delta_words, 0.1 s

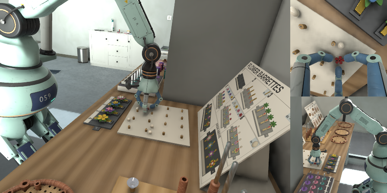R 37 371 700, 1 100 0, 19 0 98, 31, tips 0 -24 132, 20 11 132, -20 11 132. Base. Camera 383, 3 41 91, 100 -8 0

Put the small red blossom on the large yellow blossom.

R left 1 down 5 tipaway 0t500499500i500500500m500500500
